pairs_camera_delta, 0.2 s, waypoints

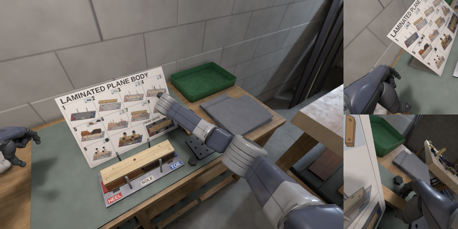R 68 58 791, 0 69 72, 86 -36 35, 27, tips 15 26 124, 24 68 125, 6 67 125, -10 40 64, -21 39 58. L -458 120 526, 0 70 72, 0 72 -70, 44, tips 15 -6 124, 15 -87 125, 6 -44 74, -10 -40 66, -21 -39 59. Base. Head 0 46. Camera 644, 0 -69 -72

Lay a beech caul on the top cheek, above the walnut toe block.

R: position x=+0 y=-7 z=-7 grip=-15 thumb thumb_x=+3 thumb_y=+27 thumb_z=-9 index index_x=-2 index_y=-13 index_z=-4 middle middle_x=+0 middle_y=-14 middle_z=-5 ring ring_x=+0 ring_y=+0 ring_z=-3 little little_x=+0 little_y=+0 little_z=-2 | L: position x=+0 y=+0 z=+0 index index_x=+0 index_y=+0 index_z=+0 middle middle_x=+0 middle_y=+0 middle_z=+0 ring ring_x=+0 ring_y=+0 ring_z=+0 little little_x=+0 little_y=+0 little_z=+0 | base forward=+0 left=+0 turn_left=+0.0
